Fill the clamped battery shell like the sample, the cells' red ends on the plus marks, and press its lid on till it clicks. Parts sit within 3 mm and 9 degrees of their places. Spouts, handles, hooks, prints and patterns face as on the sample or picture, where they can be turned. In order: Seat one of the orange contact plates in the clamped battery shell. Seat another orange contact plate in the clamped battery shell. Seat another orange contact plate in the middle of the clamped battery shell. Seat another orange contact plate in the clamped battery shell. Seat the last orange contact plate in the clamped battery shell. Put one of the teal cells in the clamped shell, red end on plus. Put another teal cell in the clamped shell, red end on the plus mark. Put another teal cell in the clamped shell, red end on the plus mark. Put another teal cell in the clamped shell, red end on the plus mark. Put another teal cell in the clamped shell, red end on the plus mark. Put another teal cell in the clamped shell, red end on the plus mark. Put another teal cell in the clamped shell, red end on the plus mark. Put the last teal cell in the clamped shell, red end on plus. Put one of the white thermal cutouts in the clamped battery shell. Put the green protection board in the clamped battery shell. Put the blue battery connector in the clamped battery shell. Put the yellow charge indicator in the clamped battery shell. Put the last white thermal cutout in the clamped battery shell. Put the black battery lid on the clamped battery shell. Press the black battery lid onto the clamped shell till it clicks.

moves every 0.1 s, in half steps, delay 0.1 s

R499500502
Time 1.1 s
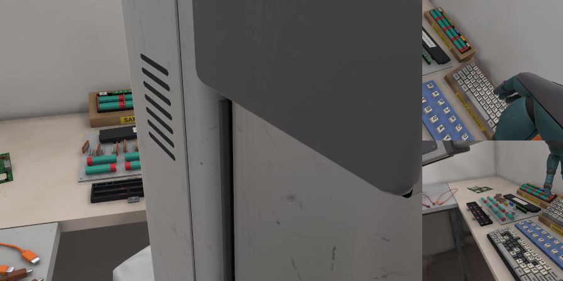C526 R562568503500600501452500588093t515490622i521603619m504605623r487605619l472601598e569524459

B498498500
B494492500
B489485500
B483478500
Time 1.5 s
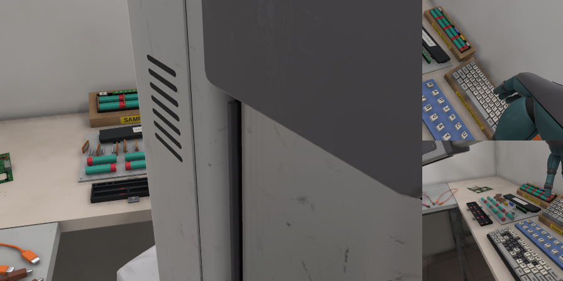C526 R565568503500600501452500588093t515490622i521603619m504605623r487605619l472602598e573524458

B478471500
B474465500
B470461499
B467457499
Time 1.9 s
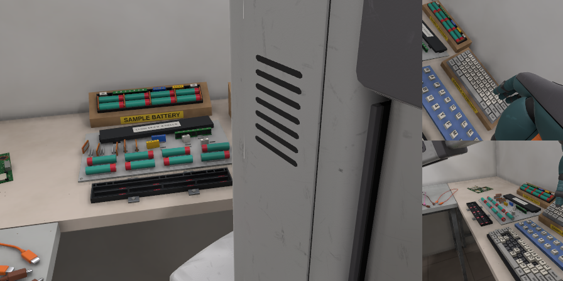C526 R583568500500600501452500588093t515490622i521603619m504605623r487605619l472602598e591524455

B466455500
B466455500
B467456500
B468458500
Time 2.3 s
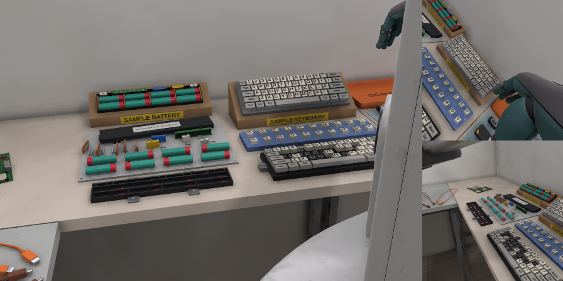C526 R607568496500600501452499588093t515490622i521603619m504605623r487605619l472602598e615524452

B470461500
B474466500
B479472500
B484478500
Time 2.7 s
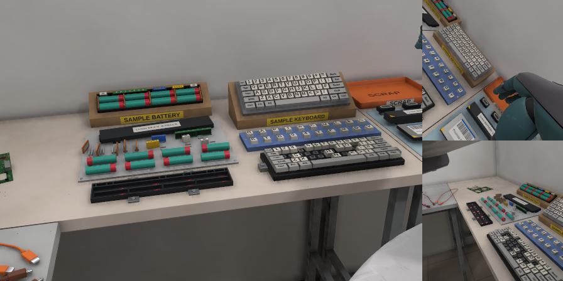C526 R626568493500600501452499588093t515490622i521603619m504605623r487605619l472602598e633524449

B489485500
B494493500
hold
hold
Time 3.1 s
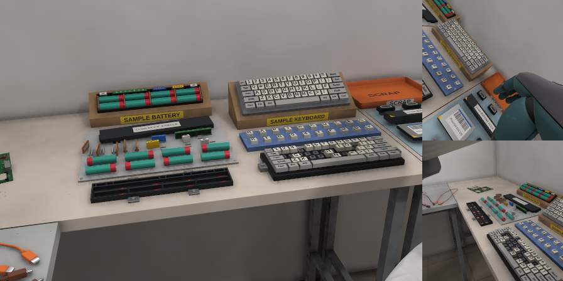C526 R631568493500600501452499588093t515490622i521603619m504605623r487605619l472602598e638524448

hold
hold
hold
hold
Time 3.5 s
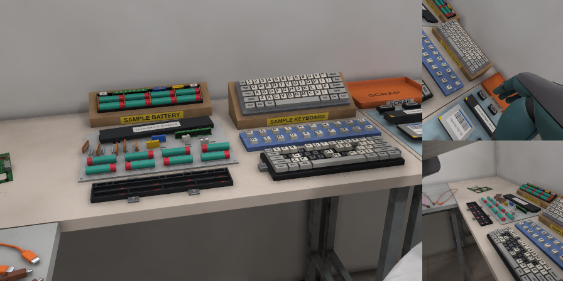C526 R631568493500600501452499588093t515490622i521603619m504605623r487605619l472602598e638524448

hold
Ri499500500m500497500
Ri498500500m500484501r500487503l500496502
Ri496500500m500453490r500461499l501477507
Ri495500500m501443474r502436478l506450499
Rm503451465r503443462l509441480
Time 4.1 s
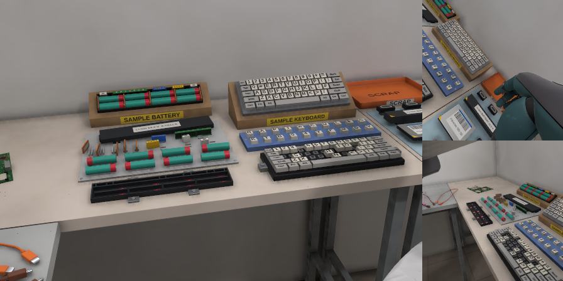C526 R631568493500600501452499588073t515490622i517603619m505553608r489553612l475566604e638524448

Rr503465461l508455468
Rm501490486r501488480l505478474
Rm500497495r501497494l503494486
Rt500501500i500499500r501499495l502498493
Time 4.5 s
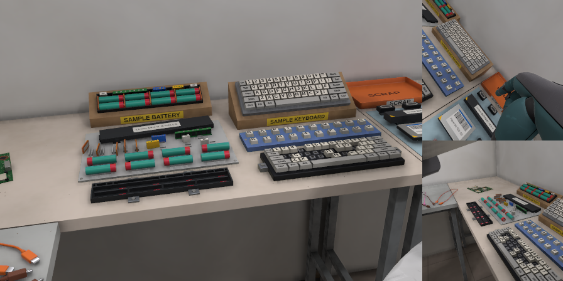C526 R631568493500600501452499588065t515490622i516603619m506537588r491532583l481533574e638524448

R494500501t500505500i500496501
R487500501t500508500i500493502m500500499
R467500502499502502500t500510500i500491503
R445500504498506503500t500511500
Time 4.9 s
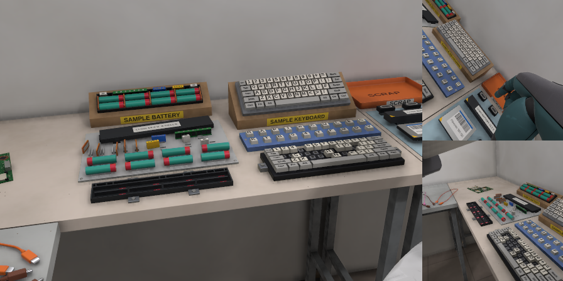C526 R627568493499600500452499588054t515498622i516597621m506537587r492532579l482532571e635524448

R418500504498508503500t500511500i500494501
R401500504498508503500t500511500i500494501
R392500503498508506500t500510500i500492501
R390500504498508506500i499492501
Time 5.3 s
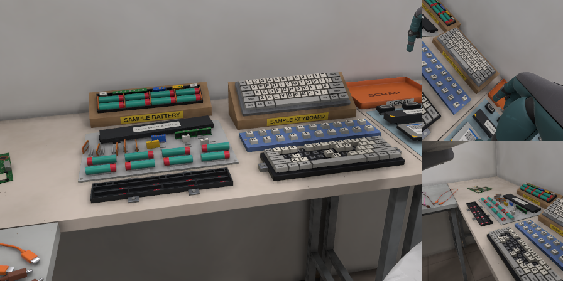C526 R608568493496600499458500591037t515511622i516588622m506537587r492532578l482532570e619525447

R388500502498508506500t500501500i500490501
R390500504498508506500t501508499i501478499m500499498r500499497l501500498
R390500504498508506500t500494500i500498500m500499500r500500499l501500500
R390500504498508506500t500497500m500500501l500500501
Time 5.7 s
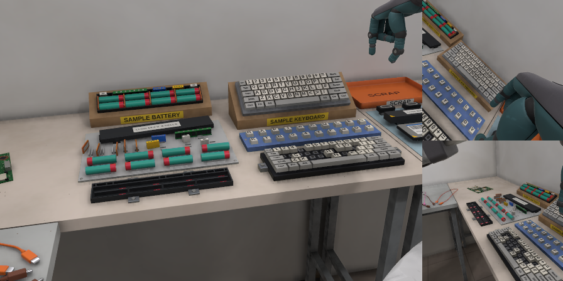C526 R581568493492600497464500593026t516514622i516574623m506536586r492531577l482532569e600525446

R390500504497510508500t499498500
R390502504497510508500
R390502504498508506500
R391500502498508506500t500501500
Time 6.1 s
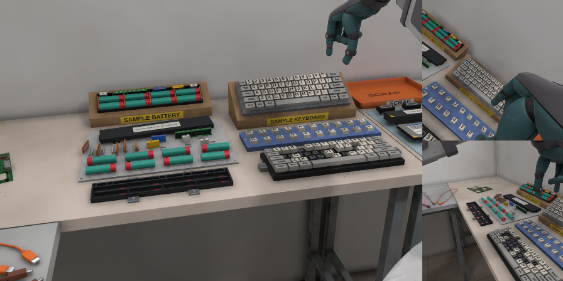C526 R560568493488599496470500595030t515514622i515581623m506536587r492532578l481532571e581525446

R391502502498508506500
R391506505500508507500
R391514505500508507500
R391522502498508506500
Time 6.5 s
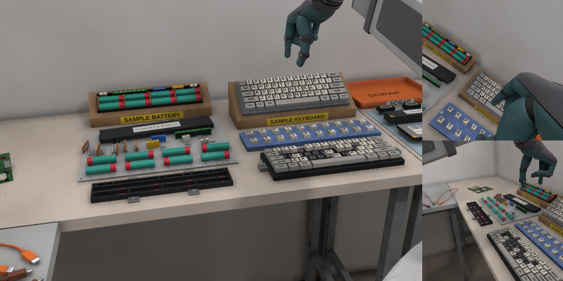C526 R533570493483599496477500597029t515514622i515581623m506536587r492532578l481532571e562527446

R391526502498508506500
R391530502500510507500
R392534503500510507500
R392534503500508507500
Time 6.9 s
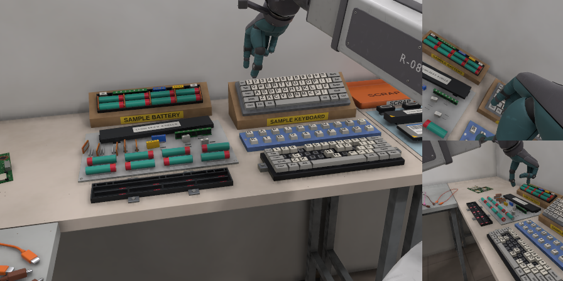C526 R510576493479598497484500599029t515514622i515581623m506536587r492532578l481532571e543532447

R391534505499508509500
R391536502499508509500
R392538503500508507500
R392540503499508504500
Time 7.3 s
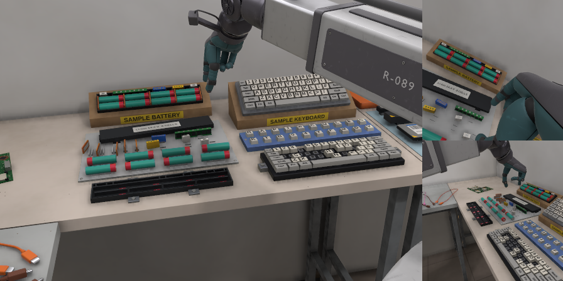C526 R486584493474597498490500600029t515514622i515581623m506536587r492532578l481532571e523539448

R392540503498510506500
R392540503500510507500
R392540503500508507500
R392542503500508507500
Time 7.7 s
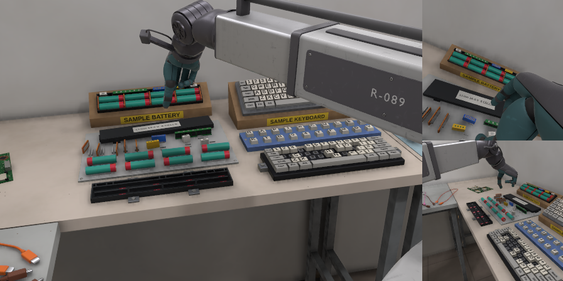C526 R462593493470595499497500600029t515514622i515581623m506536587r492532578l481532571e502547449

R392542503500508507500
R394544501500508507500
R394544501500508507500
R395544502501508506500
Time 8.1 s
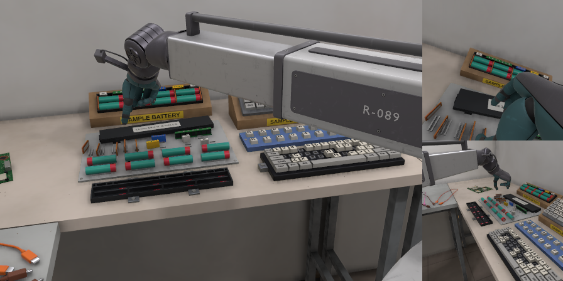C526 R438602493465594501503500600029t515514622i515581623m506536587r492532578l481532571e480555449

R408538501501508506500
R427532502501506506500
R454518501
R477510502501502503500
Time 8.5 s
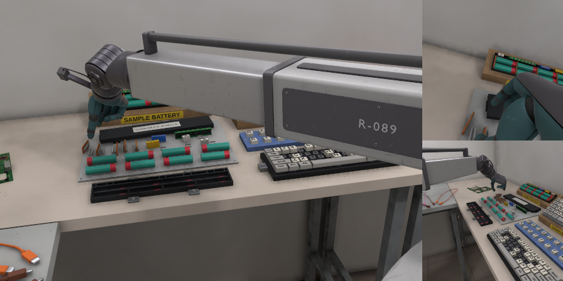C526 R425608493463593503507500600029t515514622i515581623m506536587r492532578l481532571e465562450

R493504500
hold
hold
hold
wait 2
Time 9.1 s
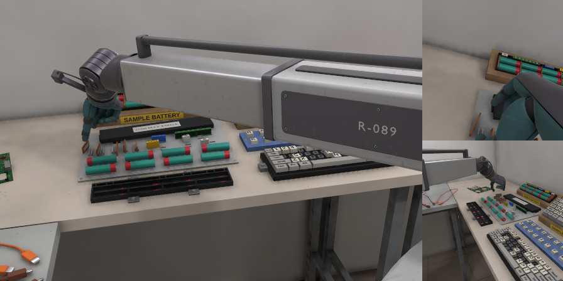C526 R424609493463593503507500600029t515514622i515581623m506536587r492532578l481532571e464563449

R502498504
hold
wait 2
R497504501
R493508500
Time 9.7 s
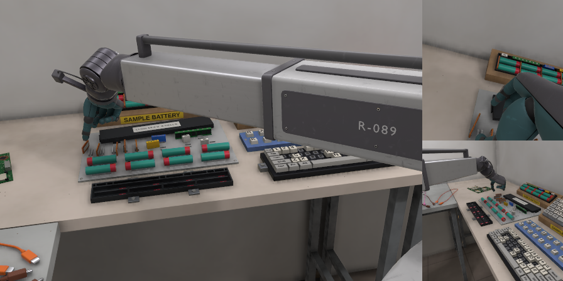C526 R423609494463593503507500600029t515514622i515581623m506536587r492532578l481532571e464563450

R490516501497500501500
R489524502
R489528502
R489528502
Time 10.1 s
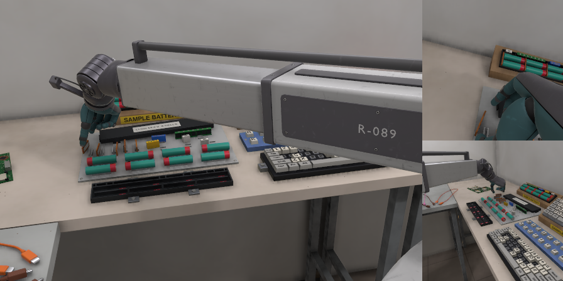C526 R421613494462593502507501600029t515514622i515581623m506536587r492532578l481532571e461567450

R492522502
R496516502
hold
R502502501
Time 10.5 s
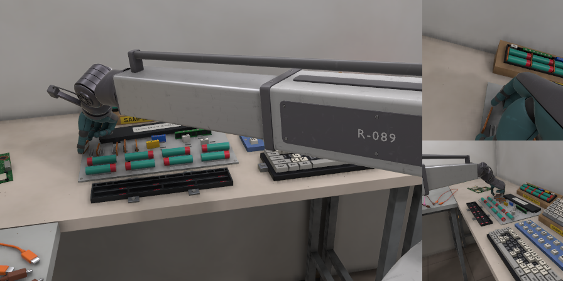C526 R419617494462593502507501600029t515514622i515581623m506536587r492532578l481532571e460570450

Rt500501500i500497500
Rt500504500i500493500
Rt500508500
Rt500510500i500495500
Ri500496500
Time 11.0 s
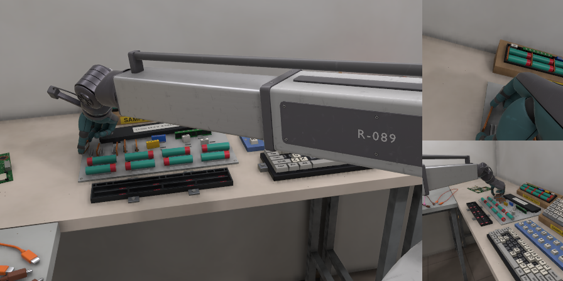C526 R420617494462593502507501600021t515519622i515575623m506536587r492532578l481532571e460570450

Rt500495500i500499500
Rt500499499i500493499m500499498r500499498l501500499
Rt501506498i501487499m500498496r500499496l502499496
R502496501t501515496i501483497m500498496
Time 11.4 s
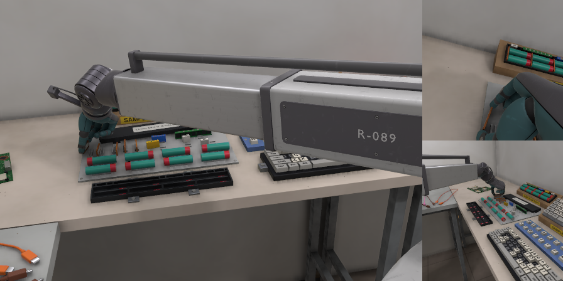C526 R420617494462593502507501600021t515518622i515572623m506536586r492531577l482532570e460570450

R502484501t501516497m500498496r500499496l502499496
R500470500t501516496m501498496r500499496l502500496
R504466493i502485498m501498496r500499496l502500496
R508472484500498500500m500499496r500499496l501499496
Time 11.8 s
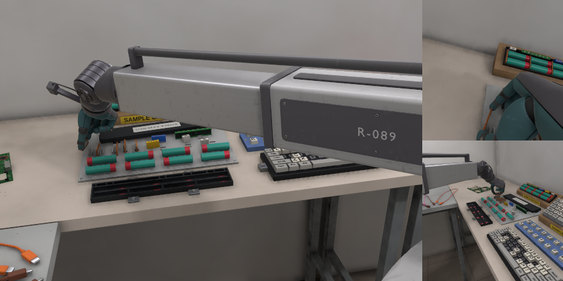C526 R419613493462593502507501600017t515519622i515570623m507533581r492530573l483531564e460566450

R515480459500494500500m500499496r500499496l501499496
R522486438500490500500t501515497m500499496r500499496
R530492419500486500500i502484497m500499496r500499496l500500498
R534498410500486500500m500499496r500499496
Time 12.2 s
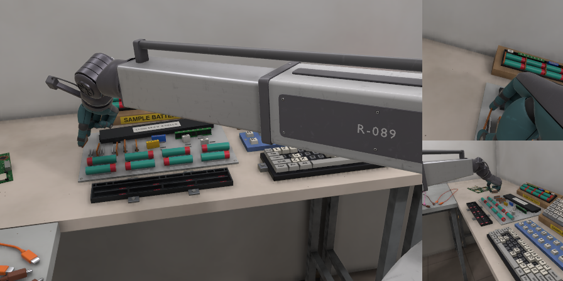C526 R424609481462593500500501600016t515520622i515571623m507532576r492529568l484530559e467563439

R534500405500486500500
R534500405500486500500m500500497r500500496l500501499
R534500405500484500500
R532500408498486499500
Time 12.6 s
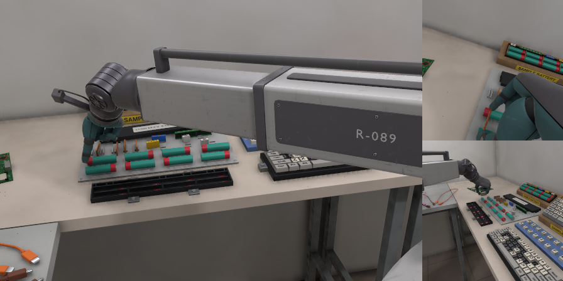C526 R432609460462593497490499599016t515519622i515570623m507532572r492528565l483530557e478563421

R530502419498488499500m500501498r499501498l501501500
R526504436498490499500
R516504458498492499500
R508502481
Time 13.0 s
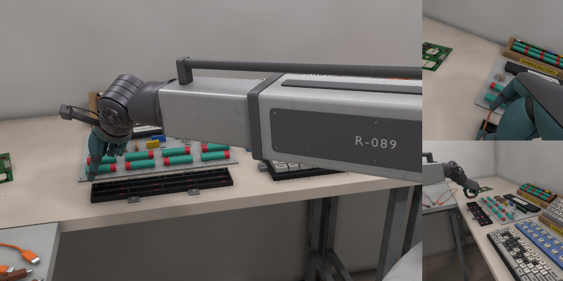C526 R437610445463593494483500598017t515519622i515570623m507532570r492529564l483531557e485563410

R503502495
hold
hold
hold
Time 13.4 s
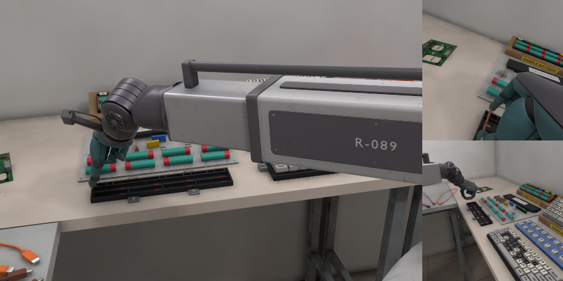C526 R437610444464593493482500598017t515519622i515570623m507533570r492529564l483531557e486563409

R499500502499500504500
R496502502500500507500
R497508505500500507500
R497516505498500506500
R498524503
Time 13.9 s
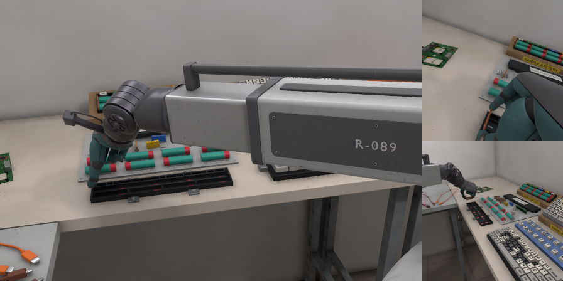C526 R436612444459591493482500598017t515519622i515570623m507533570r492529564l483531557e487566410

R501528503
R502528501
R502522501
R501512503
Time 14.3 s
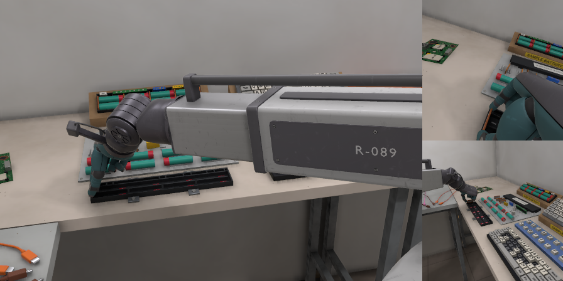C526 R436617444459591493482500598017t515519622i515570623m507533570r492529564l483531557e487570410

R501506503t500515497r500500498
hold
hold
Rt500508499i501493499r500500499
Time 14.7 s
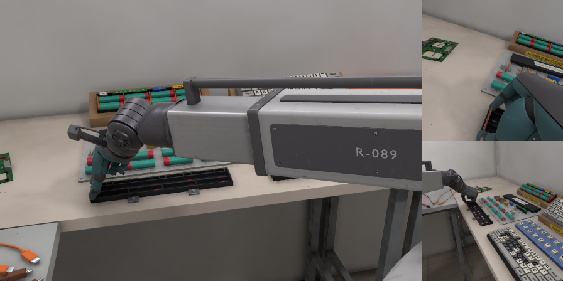C526 R436618444459591493482500598017t515519622i515570623m507533570r492529564l483531557e487571410

R501500503t501500500i500501500r500500501l500500501
R501488503t500499500r499500500l500500501
R501476503l501500500
R501472503t500499500i500501500r500500499l501500500
R500478500t500498500i500504500m500500503r500500502l500500502
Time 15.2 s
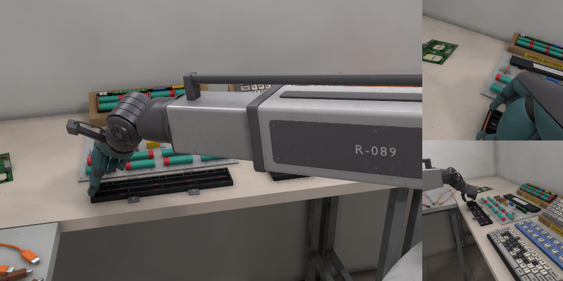C526 R436614445459591493482500598019t515518622i515571623m507533570r492529565l483531557e487567410

R500484493498500489500t500495500i500508500m500500507r500501507l500500504
R499486483496498473500t500493500i500510500m500500509r500501506l500500509
R498490470492496454500t500495500i500508500m499502510l500500505
R498496460488496442500t500498500m499503509r499502507l500501509
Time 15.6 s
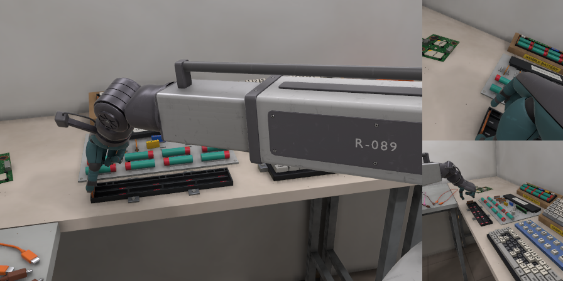C526 R437611439482598489481508598032t515511622i515582623m507533581r492530572l482531564e479561408

R498498467490496450500t500501500m500502504
R499500480495498468500t500501500m500501503r500501504
R501498491497498483500m500501503r500500502
Rl500501502
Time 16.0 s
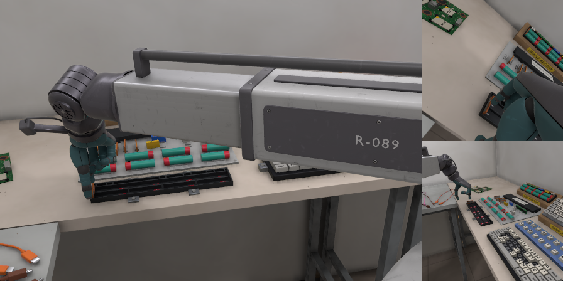C526 R437611435502599485482515597032t515512622i515583623m507535585r492531578l482532569e468557406

Rm500501502
hold
Rm500501500
hold
R501502503
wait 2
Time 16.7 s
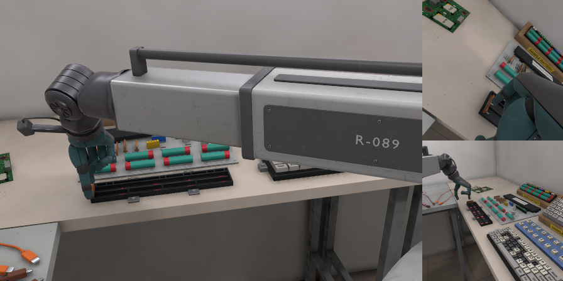C526 R437611435503599485482516597033t515512622i515583623m506536587r491531579l482532570e467557407

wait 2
R502502501
R502504501
R500504500
R500504500
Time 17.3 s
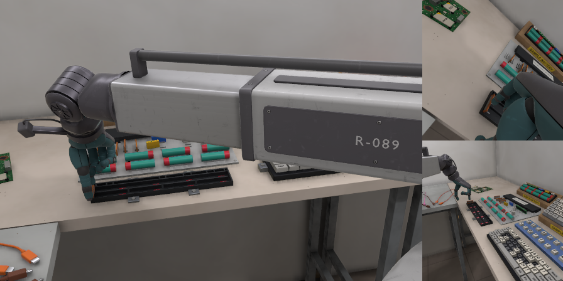C526 R437612435503599485482516597033t515512622i515583623m506536587r491531579l482532570e467558407

R501504503
R501506503
R501510503
R502512501
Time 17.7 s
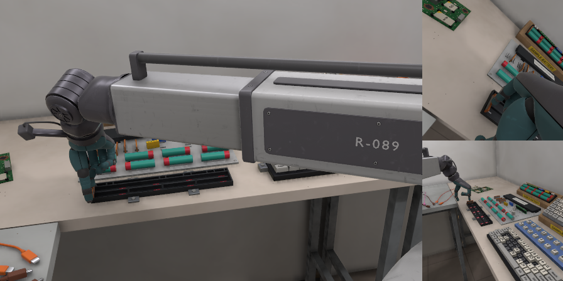C526 R437613435503599485482515597033t515512622i515583623m506536587r491531579l482532570e467559407

R502512501
R502514501
R502514501
hold
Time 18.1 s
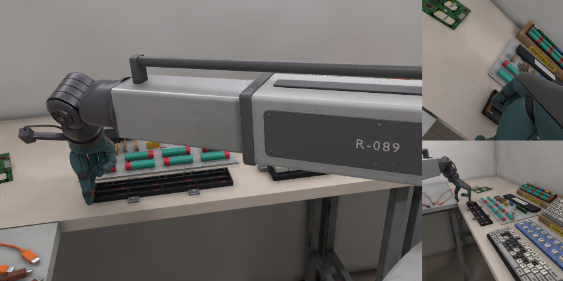C526 R437614435502599486482514597033t515512622i515583623m506536587r491531579l482532570e467560406

R502512501
hold
hold
Ri501500500
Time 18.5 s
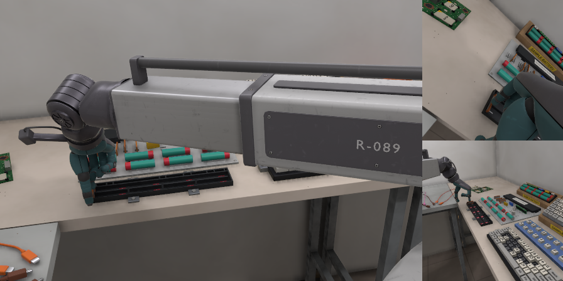C526 R437615435502599486482514597032t515512622i515583623m506536587r491531579l482532570e467560406

R502508501
R502498501
R502486501
R501480503497500501500
R502482504t500502500i499498500
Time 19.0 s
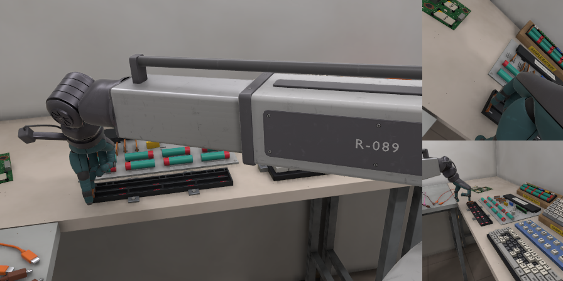C526 R437613435503599485482515597032t515512622i516583623m506536587r491531579l482532570e467558406

R500486514t501504500i500495500r500500499
R497490527502502501500t501509499i500490500m500499497r500499497l501500498
R492494552504504501500t500499500i500499500m499500500r500500499l501500500
R489496574506504502500t500498500i500503500m500500501l500500501
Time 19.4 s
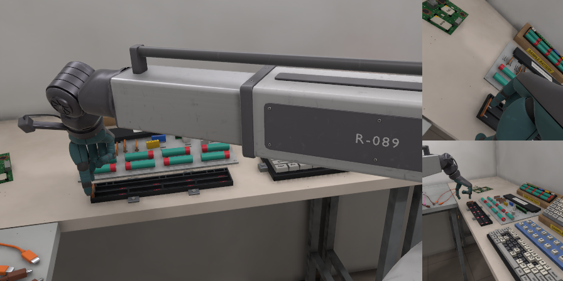C526 R436610441502599486483514598023t516518622i516576623m506536585r491531577l482532569e466556411

R485498591506504502500
R485500598507506500500
R483500602509506501500
R484500600511506502500
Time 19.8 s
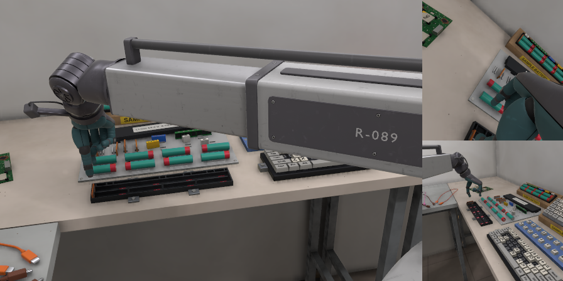C526 R433610458501600490487510599029t515514622i516580623m506536587r491531578l481532570e461557427

R486504601509506501500
R485506598509506501500
R486508589509504501500
R489510572508504503500
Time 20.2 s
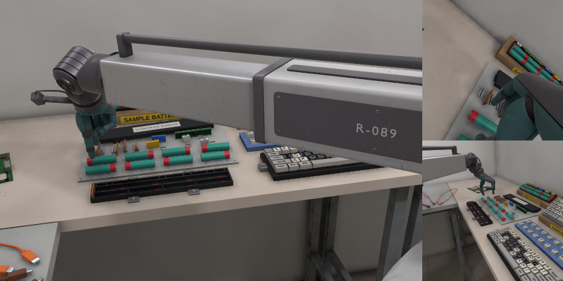C526 R429611480501600496491504600029t515514622i516581623m506536587r491531578l481532570e456560442

R493510546
R499506523
R501502510
hold
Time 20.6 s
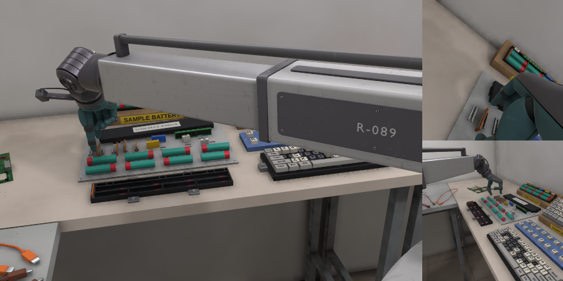C526 R428613488499600499492501600029t515514622i516581623m506536587r491531578l481532570e455562448

R502500501
hold
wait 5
R502504501
R502512501
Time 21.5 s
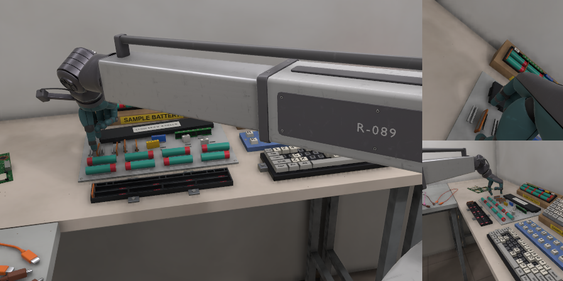C526 R428613488499600499492501600029t515514622i516581623m506536587r491531578l481532570e455562448

R501518503
R501518503501500498500
R502514501
R502510501t500501500i500499500
